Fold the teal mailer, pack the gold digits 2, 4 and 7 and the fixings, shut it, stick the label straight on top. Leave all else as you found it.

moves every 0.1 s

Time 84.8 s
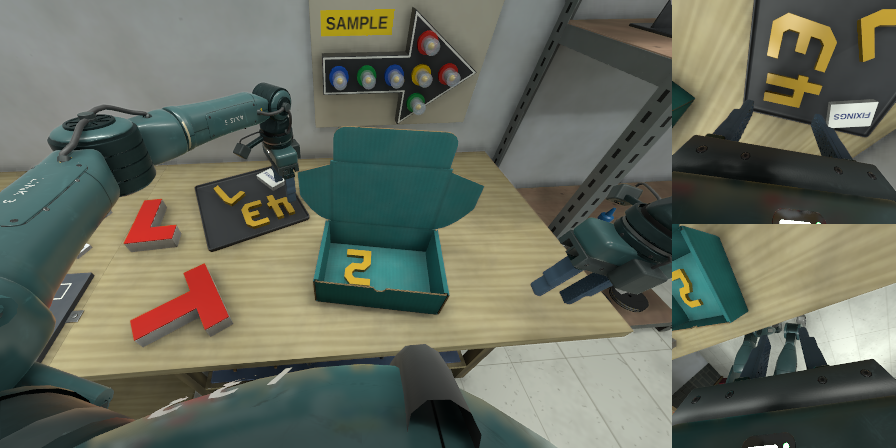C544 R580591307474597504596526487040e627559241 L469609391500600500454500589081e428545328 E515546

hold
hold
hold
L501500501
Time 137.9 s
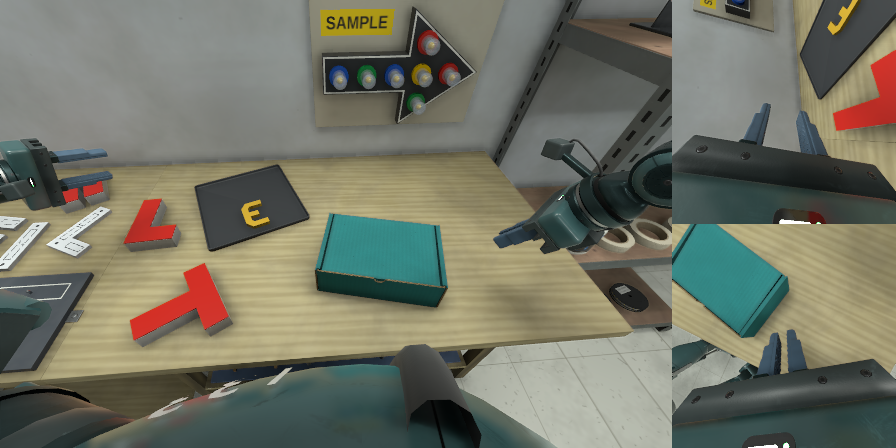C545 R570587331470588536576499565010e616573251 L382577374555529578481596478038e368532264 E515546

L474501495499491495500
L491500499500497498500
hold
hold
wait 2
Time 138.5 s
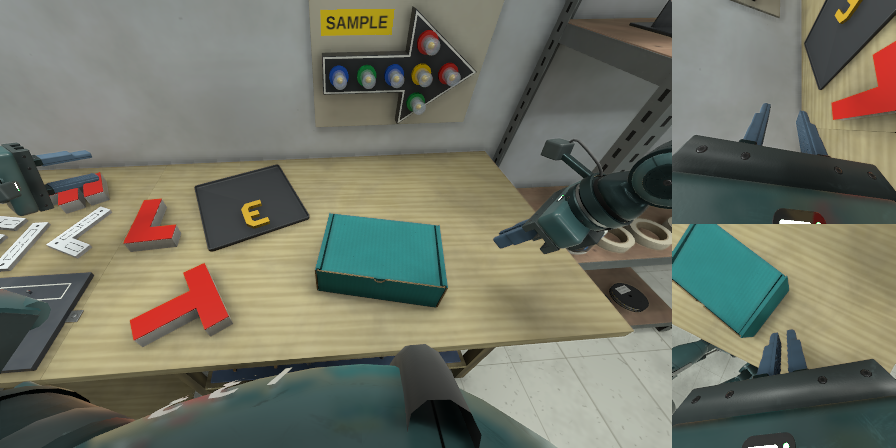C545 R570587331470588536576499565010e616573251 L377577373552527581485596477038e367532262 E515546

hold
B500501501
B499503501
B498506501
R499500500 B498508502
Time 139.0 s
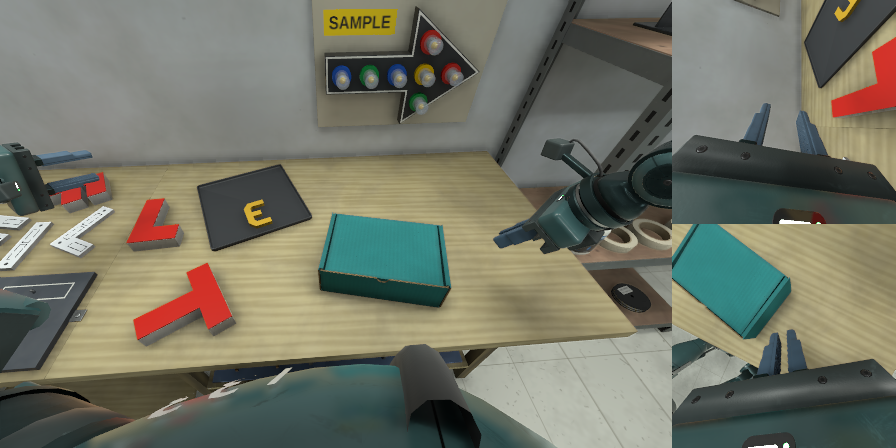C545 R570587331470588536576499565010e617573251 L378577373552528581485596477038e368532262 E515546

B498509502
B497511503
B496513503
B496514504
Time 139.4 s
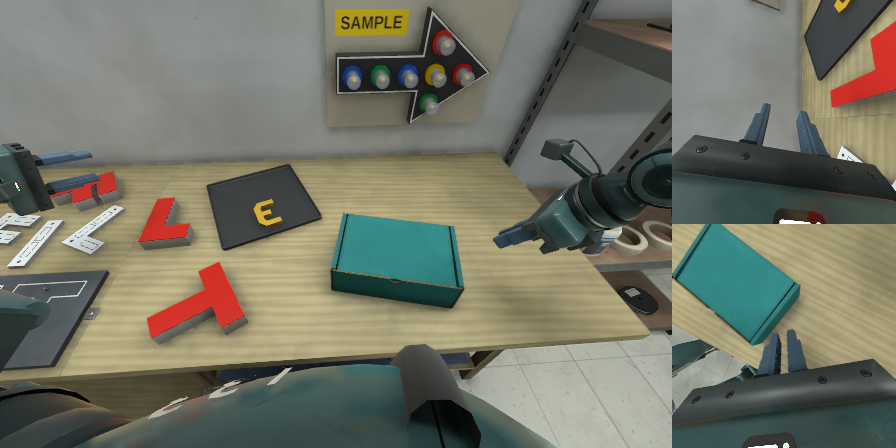C544 R569587331470588536576499565010e617573251 L378577373552528581485596477038e368532262 E515546

B496516504
B495518505
B494520505
B494521505
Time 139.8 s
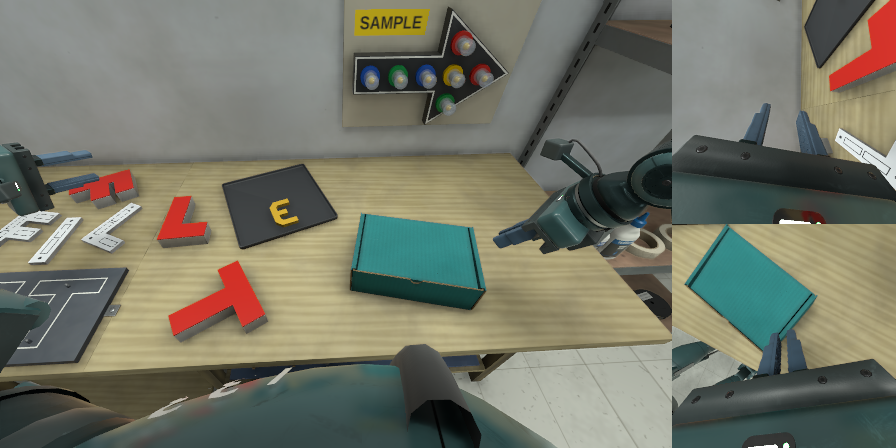C545 R569587331470588536576499565010e616573251 L378577373552528581485596477038e367532262 E515546

B494523506
B493524506
B493526506
B493527507
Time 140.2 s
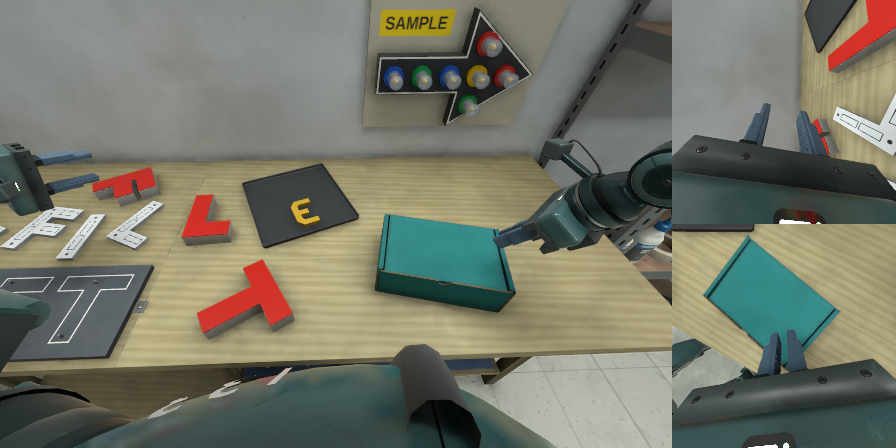C544 R569587331470588536576499565010e618573251 L378577373552528581485596477038e369532262 E515546

B492529508
B491530508
B491531508
B491532508
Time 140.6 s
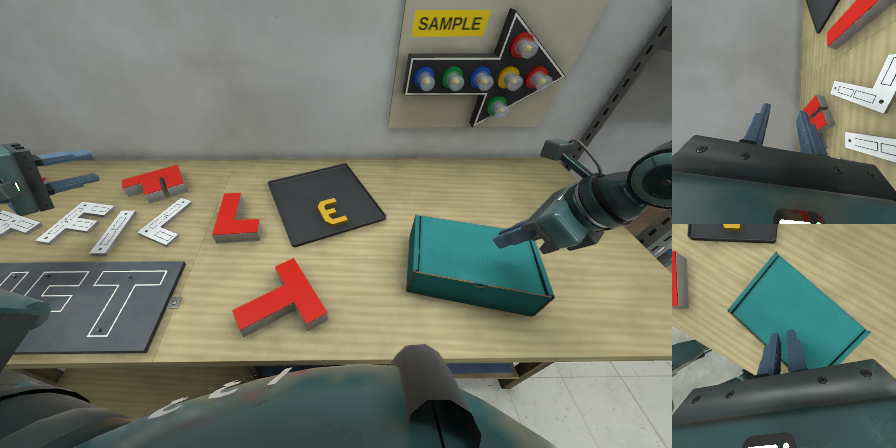C544 R569587331470588536576499565010e618573251 L378577373552528581485596477038e369532262 E515546

B491533508
B491534509
B490535509
B490537509
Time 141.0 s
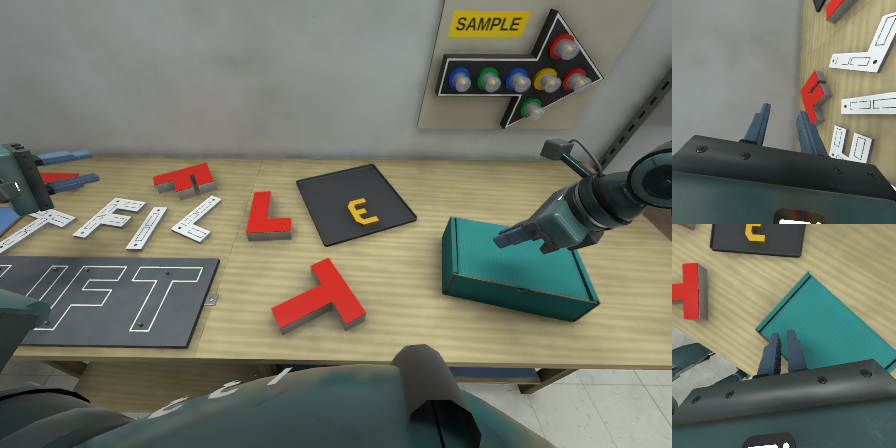C545 R569587331470588536576499565010e618573251 L378577373552528581485596477038e370532262 E515546

B490537509
B489538510
B489538510
B489539510
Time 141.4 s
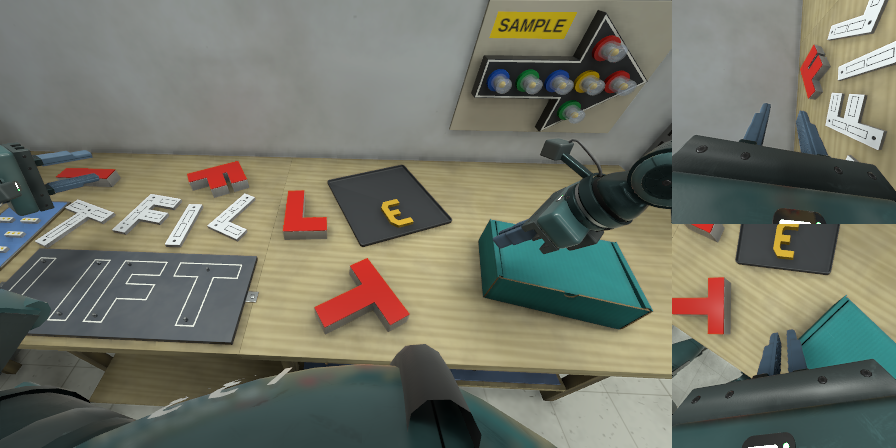C544 R569587331470588536576499565010e618573251 L378577373552528581485596477038e370532262 E515546

B489540510
B489540510
B489540510
B488540510
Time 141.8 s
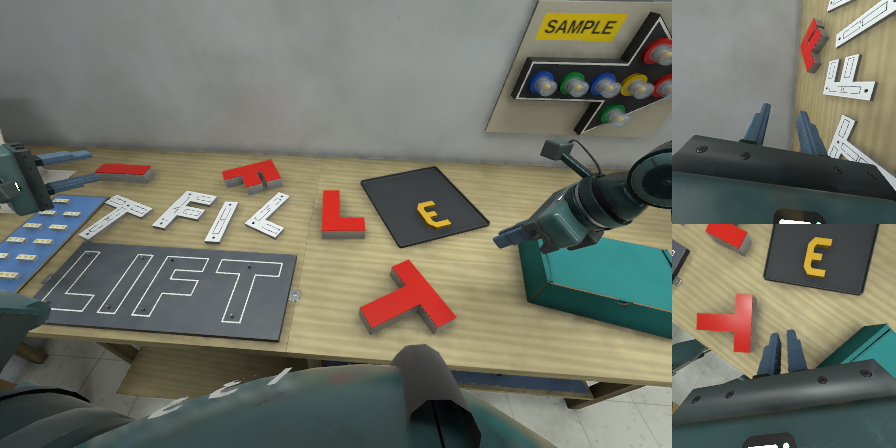C545 R569587331470588536576499565010e618573251 L378577373552528581485596477038e370532262 E515546

B488541511
B488541511
B489541510
B489540510
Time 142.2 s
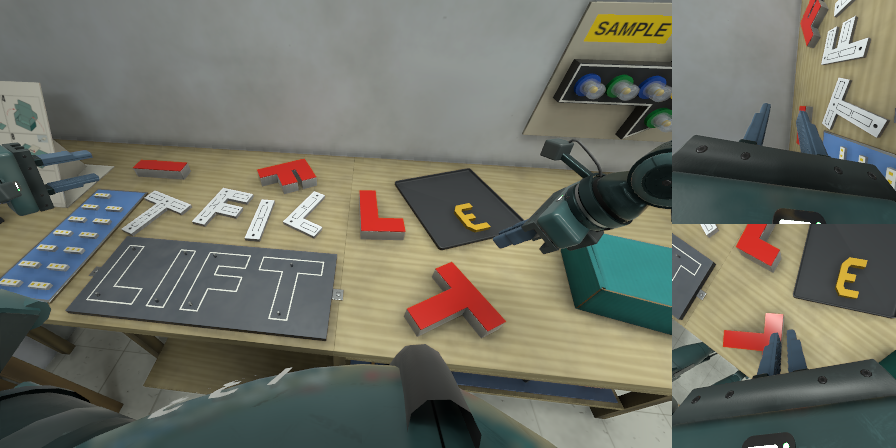C545 R569587331470588536576499565010e618573251 L378577373552528581485596477038e370532262 E515546

B489540510
B489540510
B489540510
B488540511
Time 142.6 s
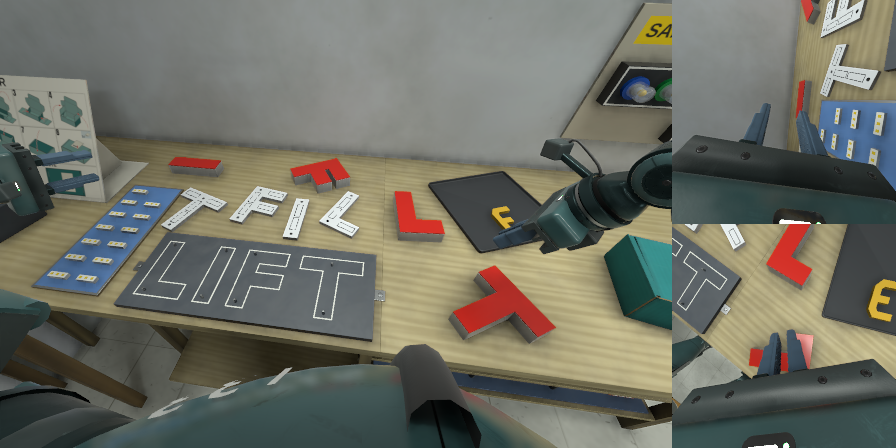C545 R569587331470588536576499565010e618573251 L378577373552528581485596477038e370532262 E515546

B489539510
B489538510
B490537509
B490537509
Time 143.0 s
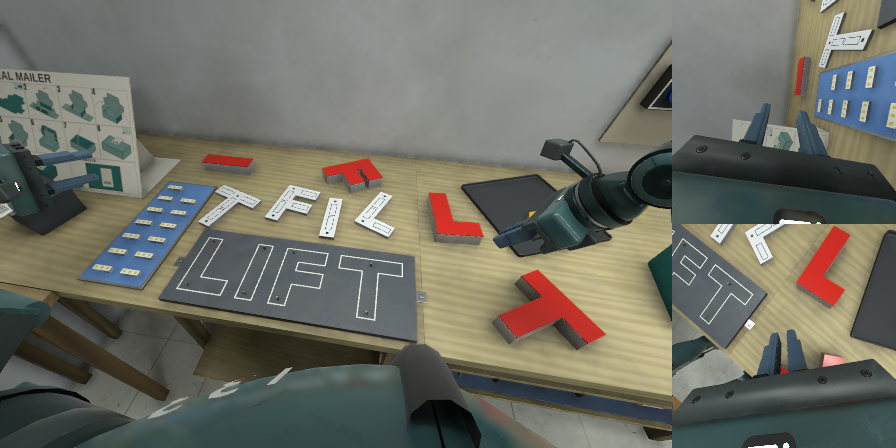C545 R569587331470588536576499565010e618573251 L378577373552528581485596477038e370532262 E515546

B490536509
B490535509
B490534509
B490533509
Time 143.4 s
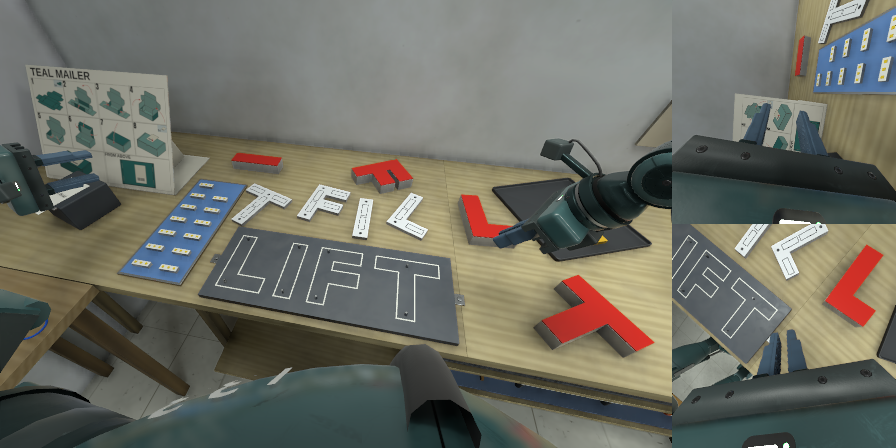C545 R569587331470588536576499565010e616573251 L378577373552528581485596477038e367532262 E515546

B491532508
B492531508
B492530507
B492528507
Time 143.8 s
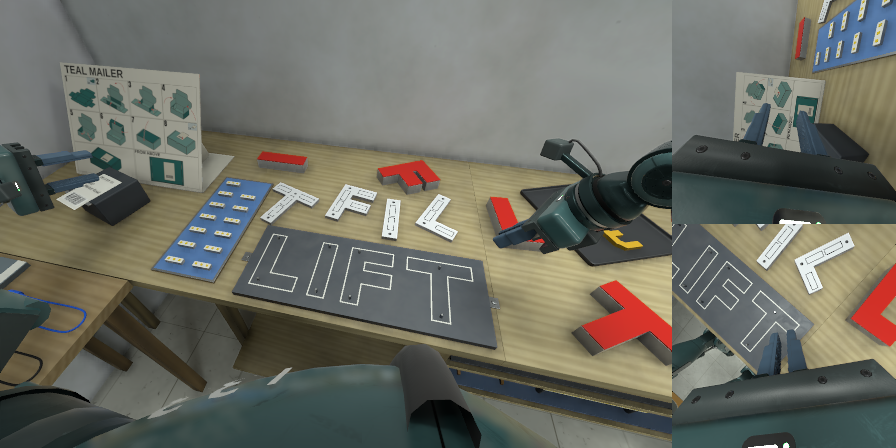C545 R569587331470588536576499565010e618573251 L378577373552528581485596477038e369532262 E515546

B492526507
B493525507
B494524506
B494523506
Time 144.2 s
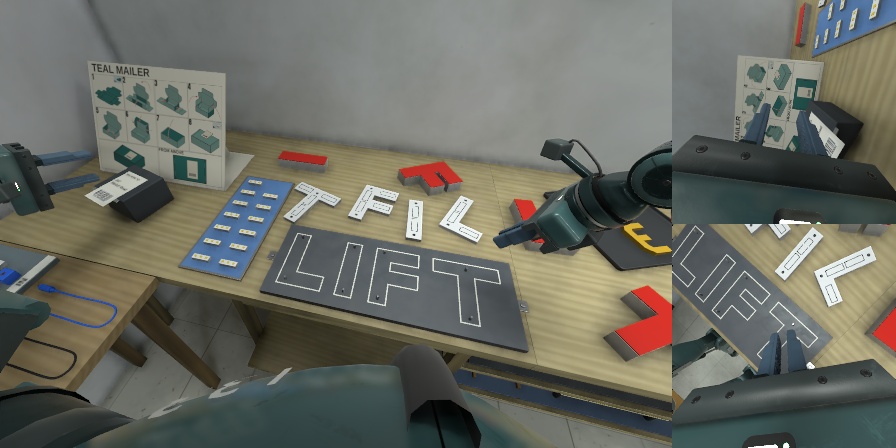C545 R569587331470588536576499565010e617573251 L378577373552528581485596477038e369532262 E515546

B494521505
B495519505
B495517504
B496516504
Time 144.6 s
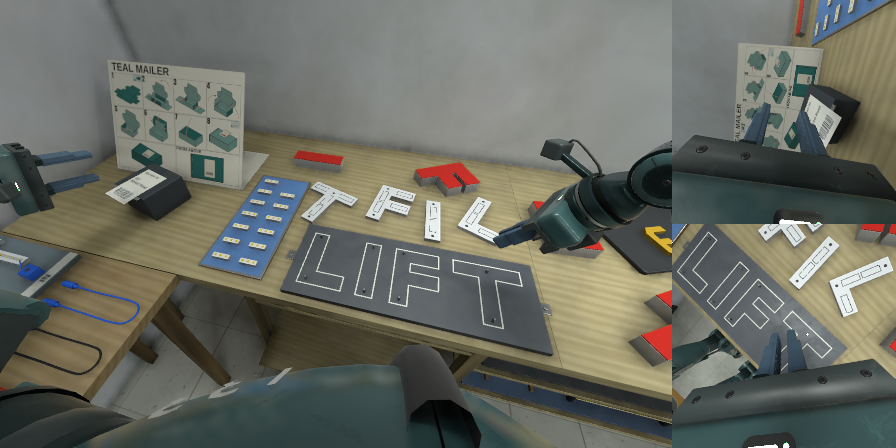C545 R569587331470588536576499565010e617573251 L378577373552528581485596477038e368532262 E515546

B496514504
B497512503
B497510502
B498509502
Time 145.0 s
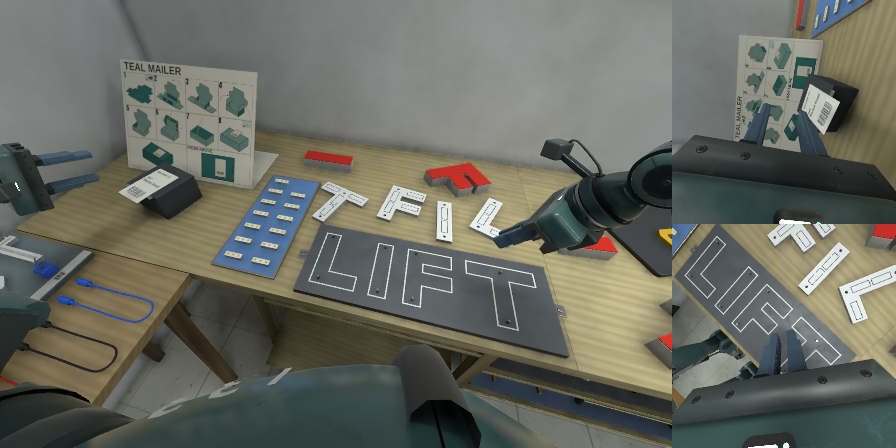C545 R569587331470588536576499565010e616573251 L378577373552528581485596477038e367532262 E515546

B498507502
B498505501
hold
hold
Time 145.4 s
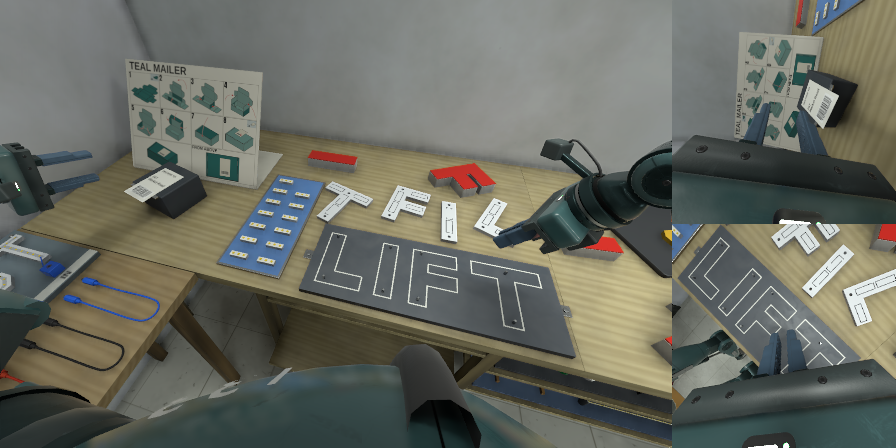C544 R569587331470588536576499565010e616573252 L378577373552528581485596477038e367532262 E515546

hold
hold
hold
L499516501
L498533503500499500500
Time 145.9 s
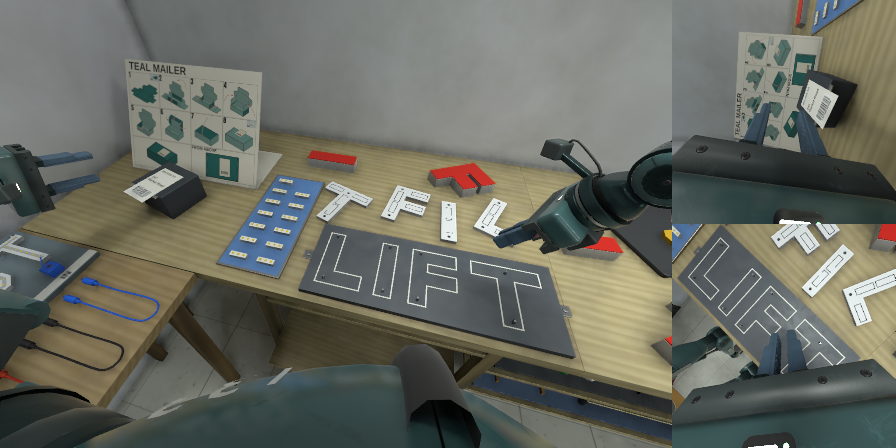C544 R569587331470588536576499565010e616573252 L377580374552528581485596477038e367533263 E515546

L498539504
L498538504500499500500
L497539503500499500500
L497537503500499500500
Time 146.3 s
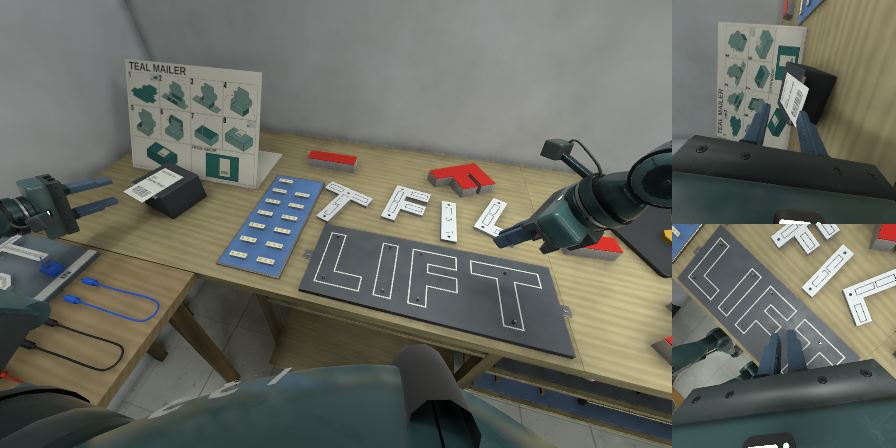C544 R569587331470588536576499565010e616573251 L377597375551527581486596477038e370537273 E515546

L499522502
L500507501
L500500500
hold
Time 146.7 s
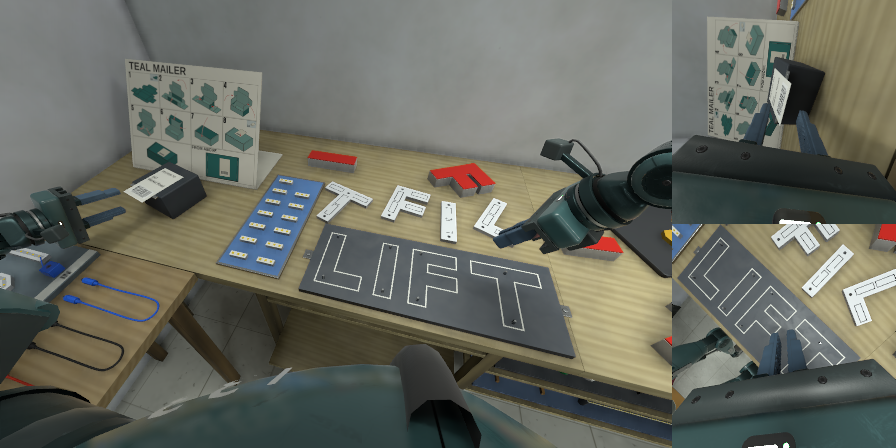C545 R569587331470588536576499565010e616573251 L376603376551527582486596477038e371539277 E515546

L500500501
L504500507
L508501513
L510502516
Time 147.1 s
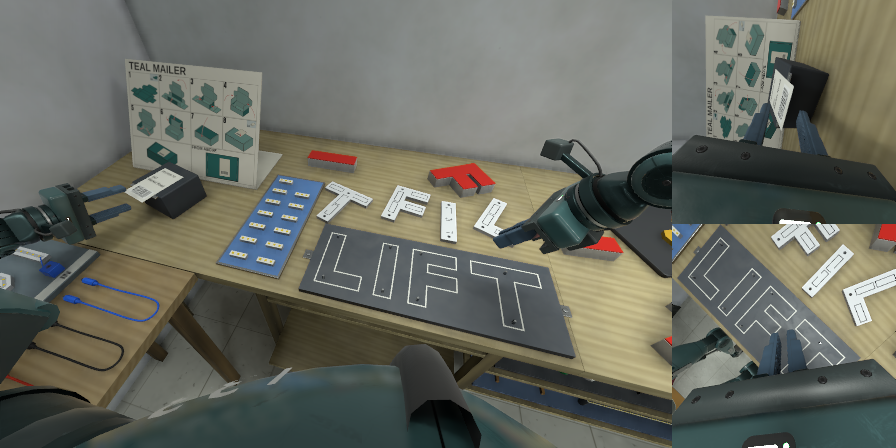C545 R569587331470588536576499565010e616573251 L379603379551527582486596477038e372540279 E515546

L509502515
L505501509
L502500503
L500500500500499500500
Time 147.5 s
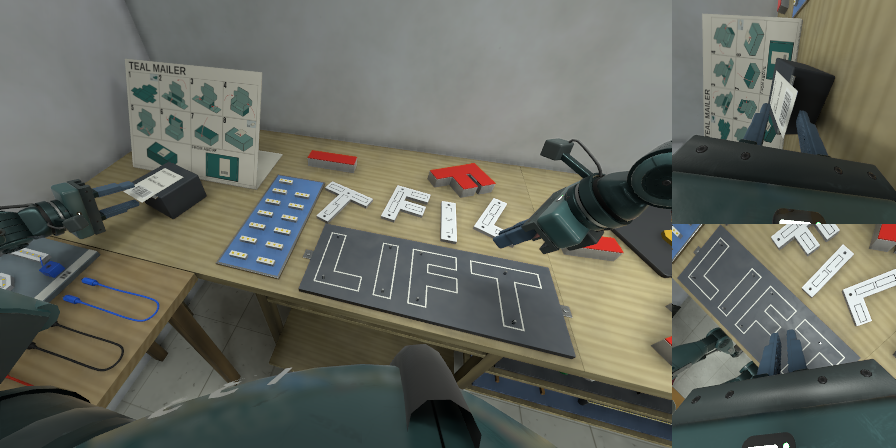C545 R569587331470588536576499565010e616573251 L381603383551527582486596477038e373541282 E515546

L500500500500499500462
hold
hold
hold
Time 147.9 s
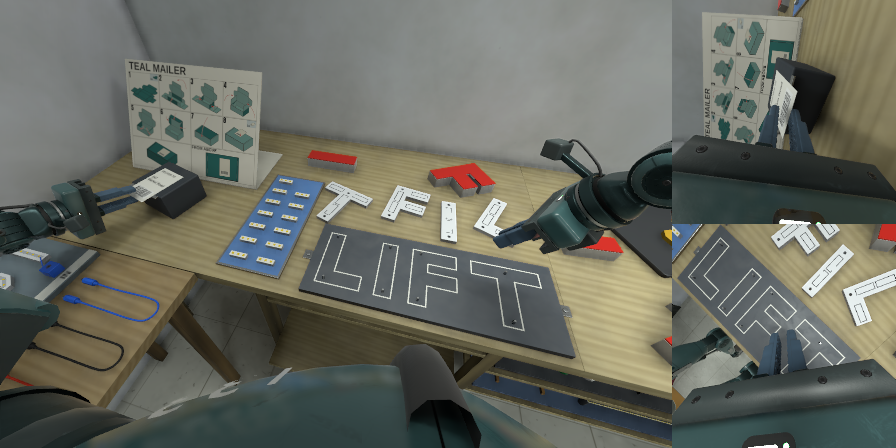C545 R569587331470588536576499565010e616573251 L381603383550527582486596476011e373541282 E515546

hold
hold
hold
hold
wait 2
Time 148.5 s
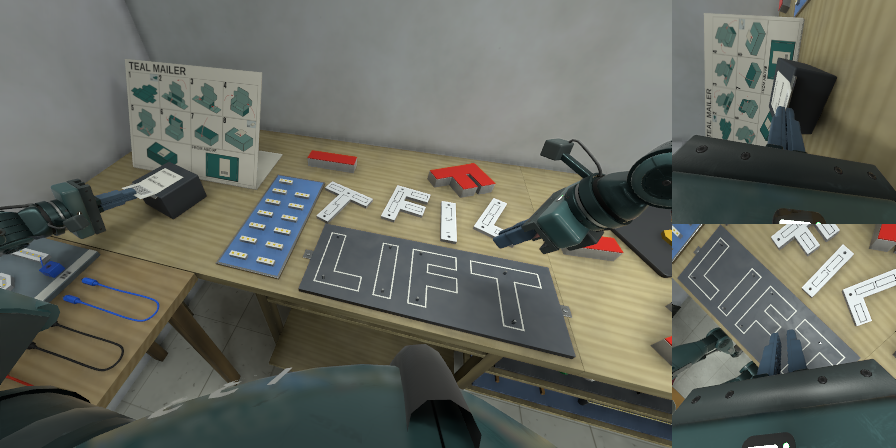C545 R569587331470588536576499565010e616573251 L381603383550527582486596477000e373541282 E515546

hold
hold
L499494498
L498486497500500500500
L497478496504500498500
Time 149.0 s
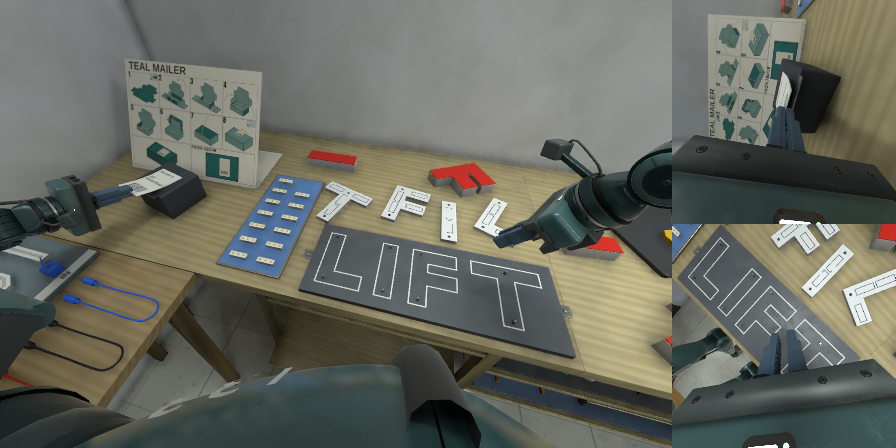C545 R569587331470588536576499565010e616573251 L380600382550527582486596477000e372540280 E515546

L498473497509500495500
L499471497512500493500
L498472497512500493500
L498482498507500495500
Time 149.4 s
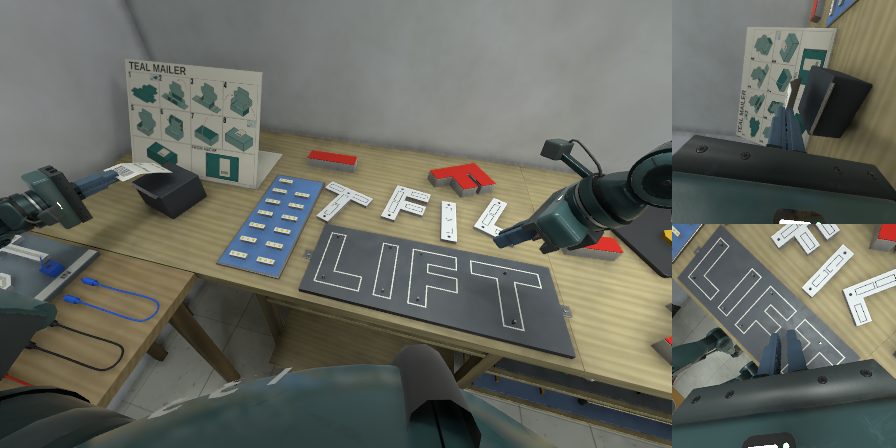C545 R569587331470588536576499565010e616573251 L379587381552508585495600493000e370538276 E515546

hold
hold
L500500500501501500500
hold
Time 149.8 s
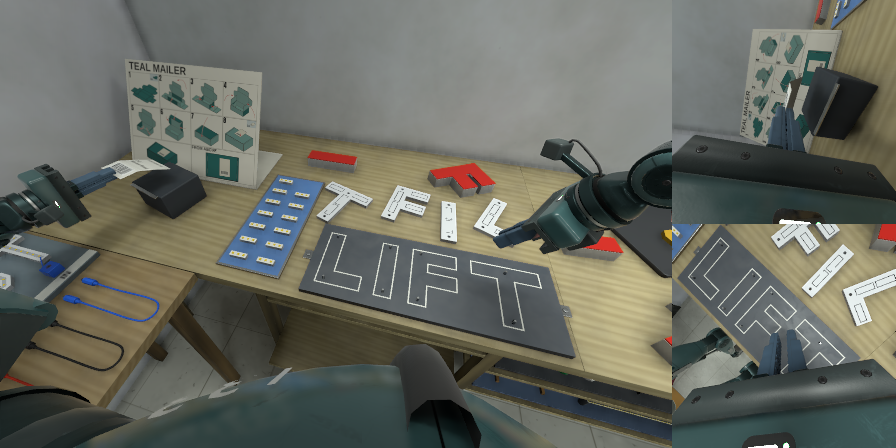C545 R569587331470588536576499565010e616573251 L379587381552507585496600494000e370538276 E515546

L501501500500500500500
hold
L500500500
L503500499
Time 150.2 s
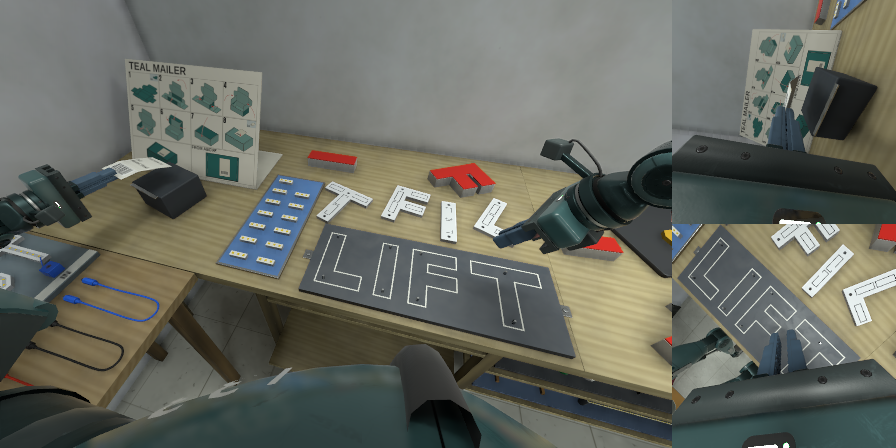C545 R569587331470588536576499565010e616573251 L379587381552507585496600494000e371538276 E515546

L521500495
L541499490
L550499487
L551499486500499500500
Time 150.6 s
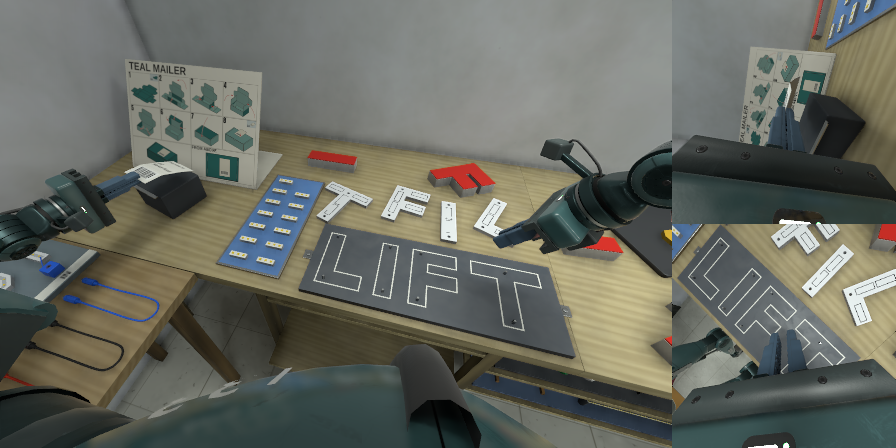C545 R569587331470588536576499565010e616573251 L396587376552507585496600494000e369536271 E515546

L551500486e497499489
Re499502501 L551500487e498502492
L551500487500500500500
L551499487
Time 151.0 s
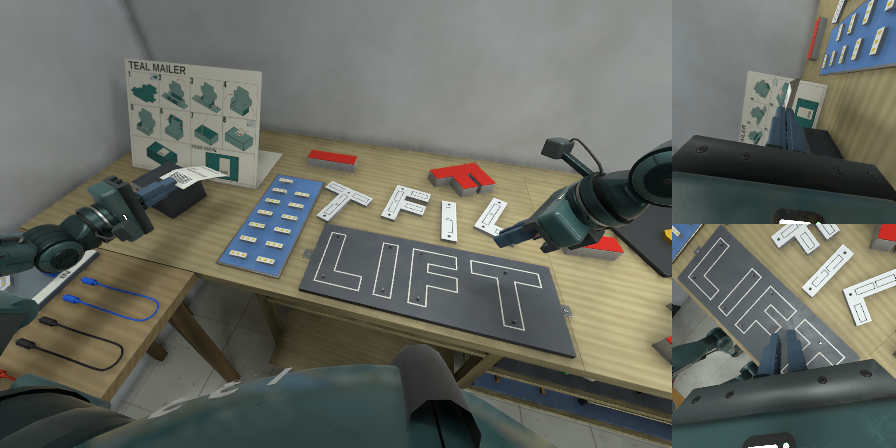C545 R569586331470588536576499565010e616573252 L416586371551507586497600494000e368536267 E515546

L550501486
L550501487500500500500
L550500487
L550500487
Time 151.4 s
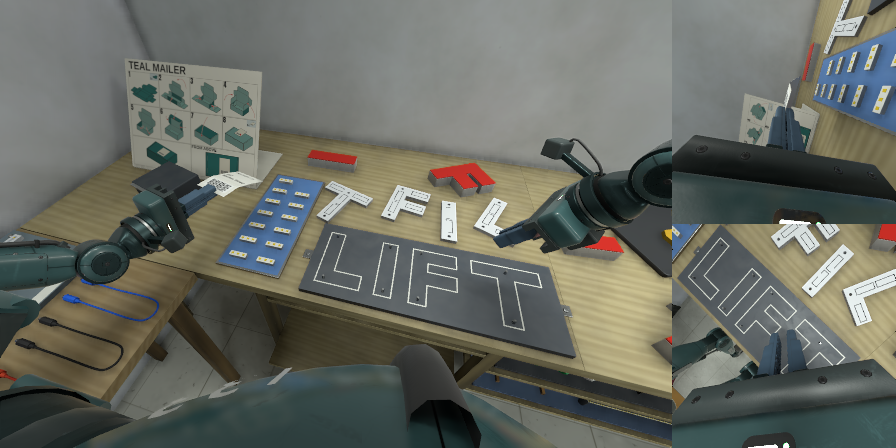C545 R569587331470588536576499565010e616573252 L438586365551507586497600494000e369537272 E515546

L550500487500499501500
L551500488
L551501487e516509538
L550501487e521509542
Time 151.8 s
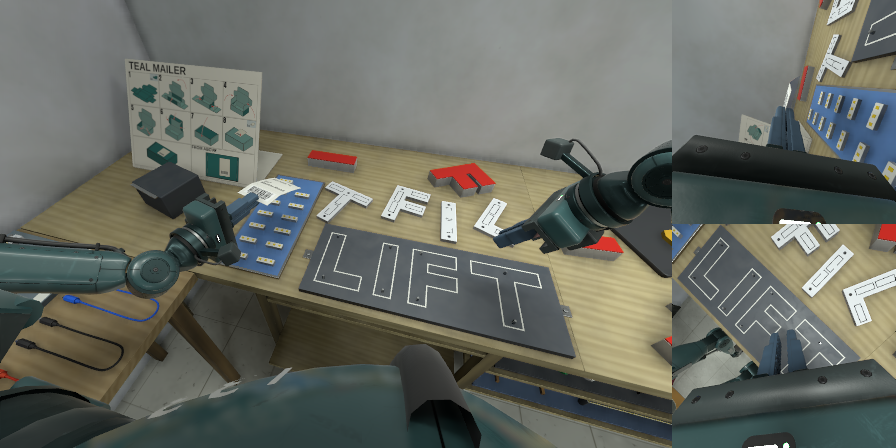C545 R569587331470588536576499565010e616574252 L463587358550507586496600494000e375542286 E515546

L549500487
L550500487500499500500
L550500487
L551500487
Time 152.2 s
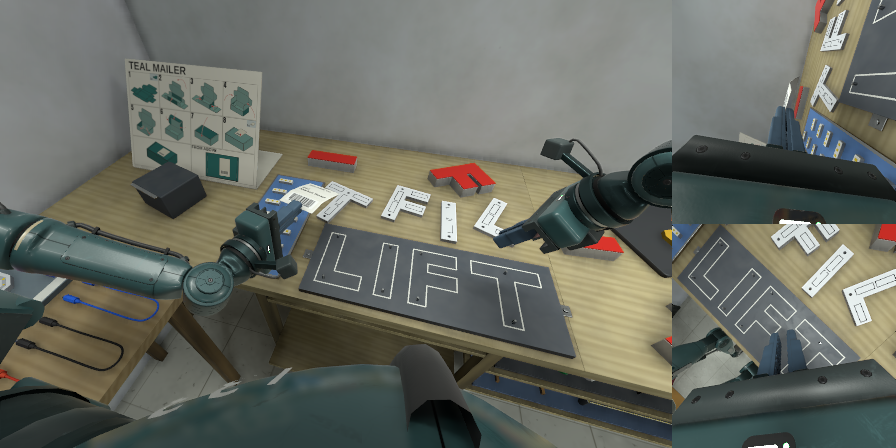C545 R569587331470588536576499565010e616573252 L485587352549507587497600494000e388548304 E515546

L551500487
L551500487e551519533
L550500487e553516529
L550499487500500500500
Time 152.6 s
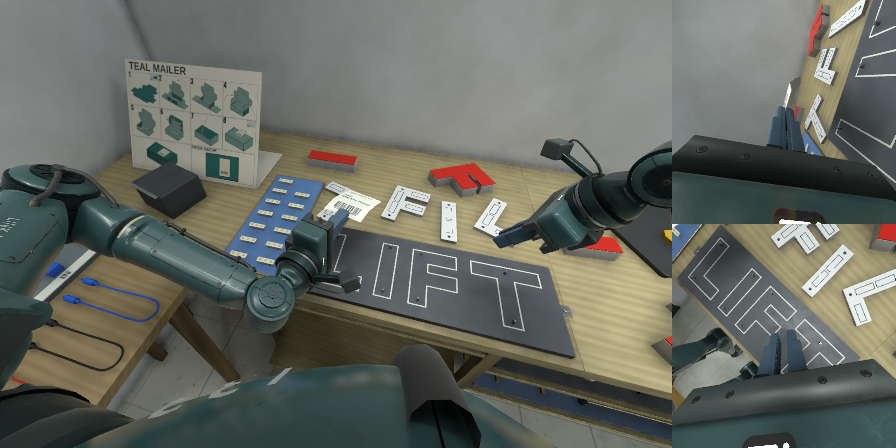C545 R569587331470588536576499565010e616574252 L507586346549507587497600494000e409556319 E515546

L550500487
L551500487
L551500487
L547500487500499500500
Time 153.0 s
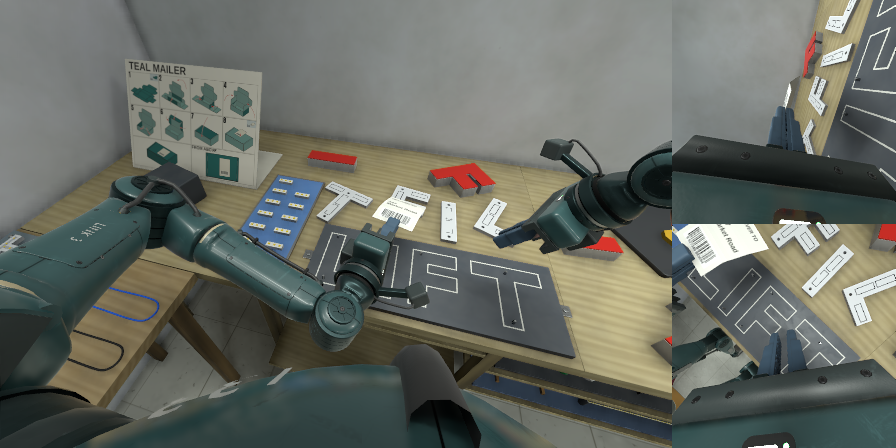C545 R569587331470588536576499565010e616574252 L526586341549507587497600494000e433564324 E515546

L529500491
hold
hold
L499500501500501500500
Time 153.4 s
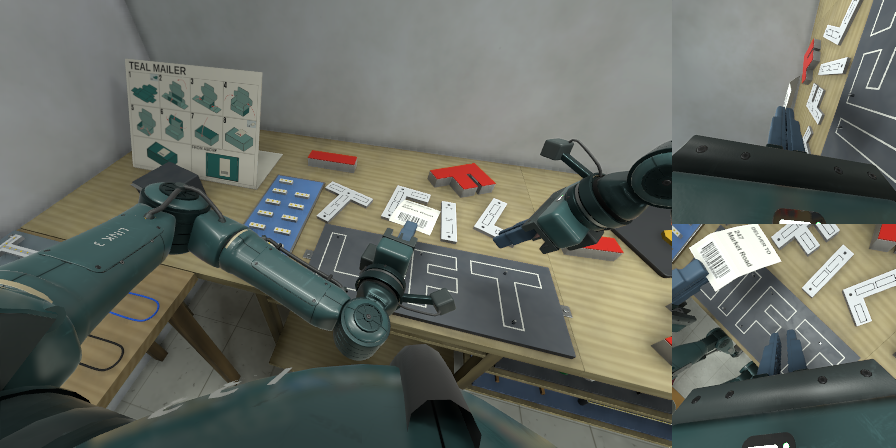C545 R569587331470588536576499565010e616574252 L534587338548507587497600494000e441567324 E515546

hold
hold
hold
B500499500
B500498500
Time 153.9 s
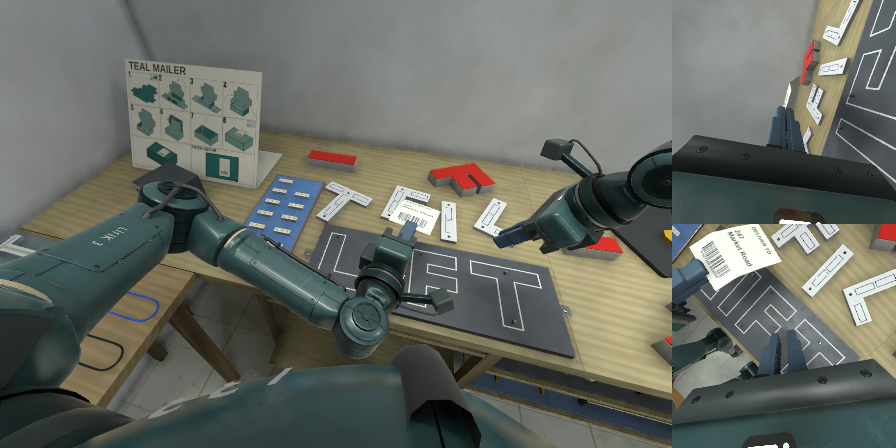C545 R569587331470588536576499565010e616574252 L534587338549507587497600494000e441566324 E515546

B500496500
B500494500
B500493500
B500491500
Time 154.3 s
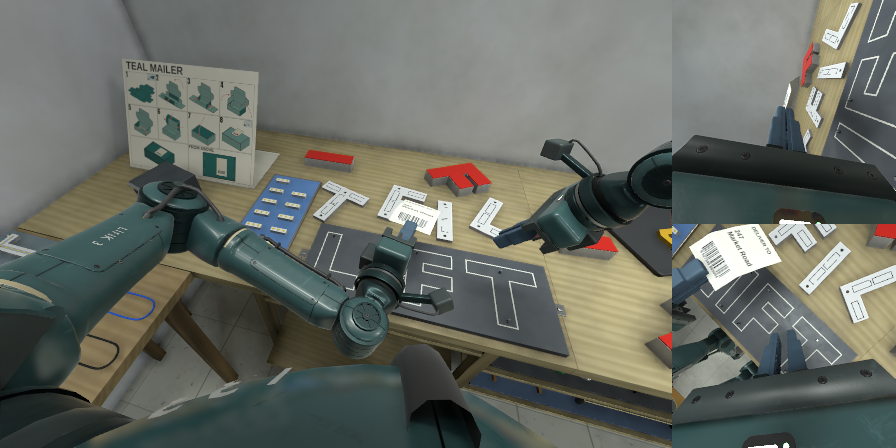C545 R569587331470588536576499565010e615574252 L533586338549507587497600494000e440566324 E515546

B500490500
B500488500
B500486500
B500485500
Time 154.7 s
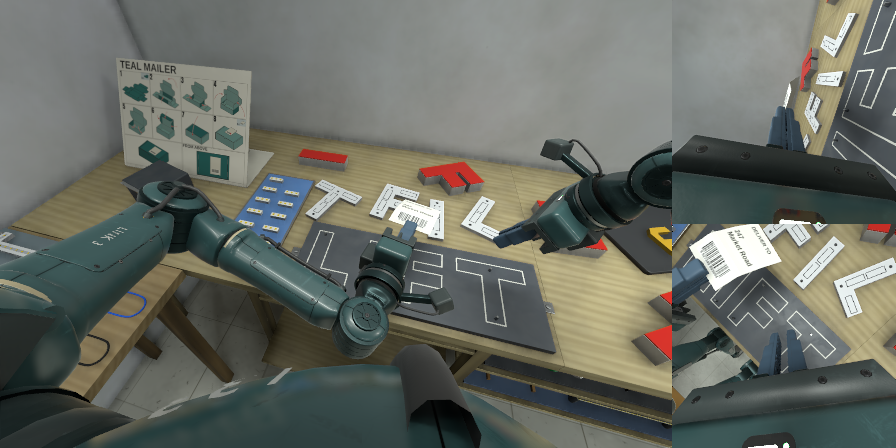C545 R569587331470588536576499565010e615574252 L533587339549507587497600494000e440566324 E515546

B500484500
B500482500
B500480500
B500479500
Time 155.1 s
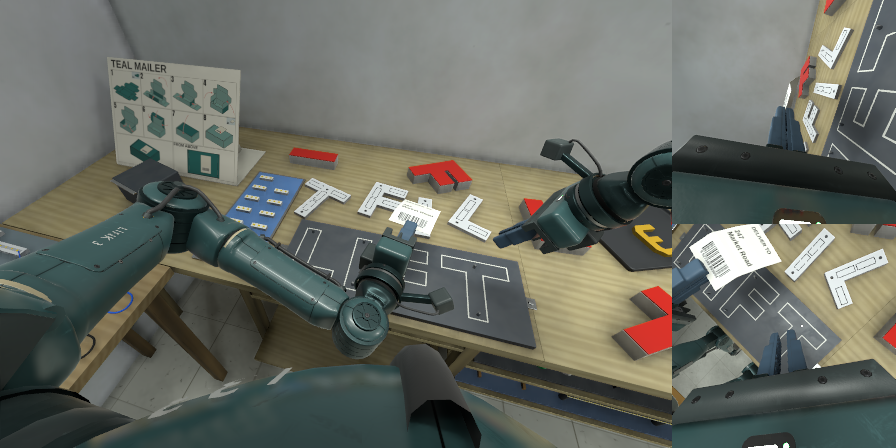C545 R569587331470588536576499565010e616574251 L533587338549507587497600494000e441566324 E515546

B500478500
B500477500
B499475500
B499474500
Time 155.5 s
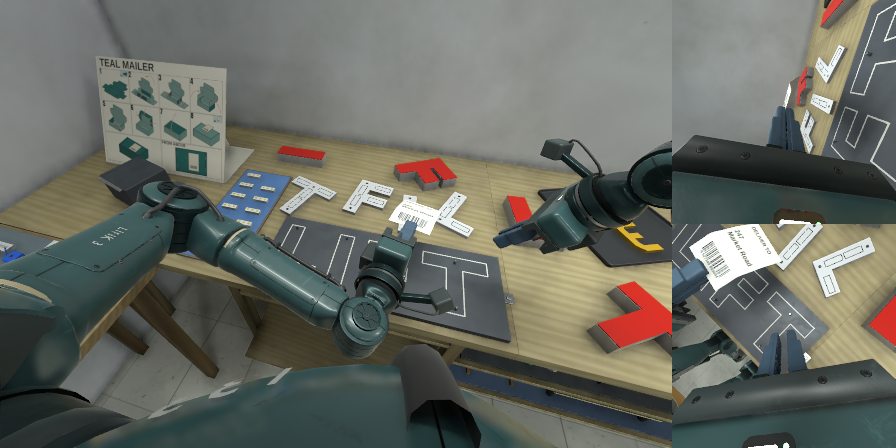C545 R569587331470588536576499565010e616574251 L533587338549507587497600494000e441566324 E515546

B500472500
B500471500
B500470500
B500470500
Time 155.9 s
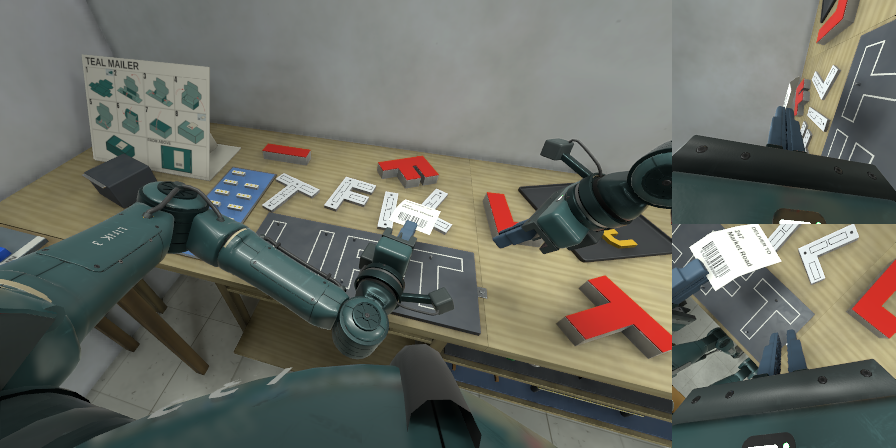C545 R569587331470588536576499565010e614574252 L533586339549507587497600494000e439566324 E515546

B500468500
L500500500 B500467500
B500466500
B500465500
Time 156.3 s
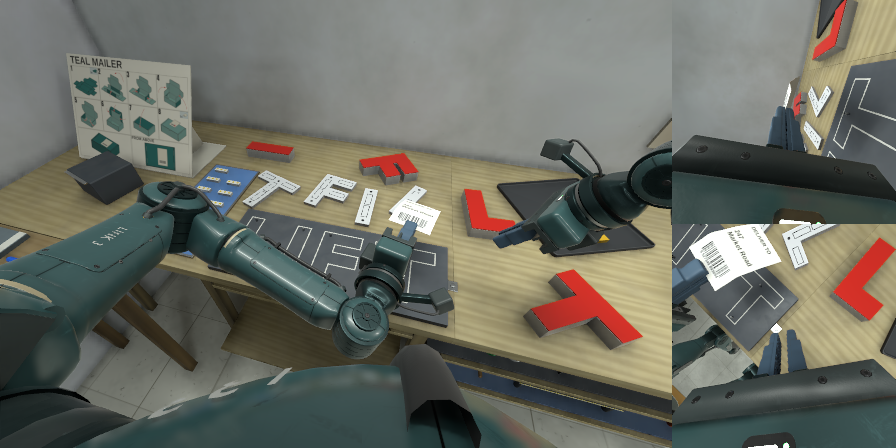C545 R569587331470588536576499565010e616574252 L533586338549507587497600494000e441566324 E515546

B500464500
B500464500
B499463500
B499462500
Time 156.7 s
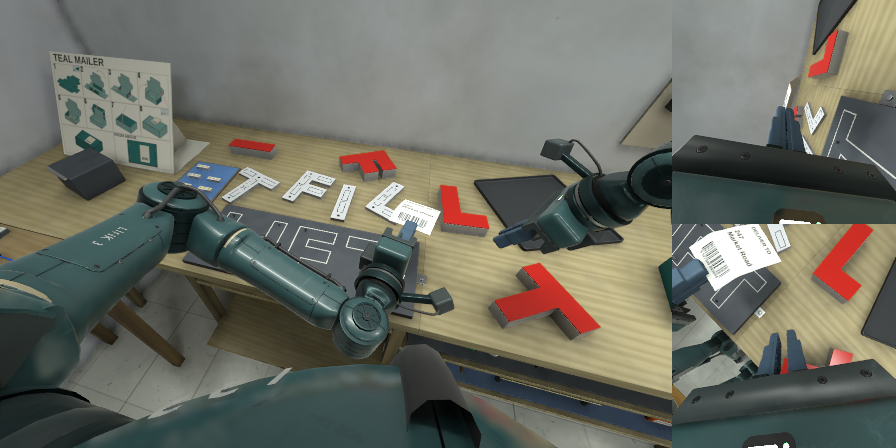C545 R569587331470588536576499565010e616574251 L533586338549507587497600494000e441566324 E515546

B500461500
B500461500
B500461500
B500460500
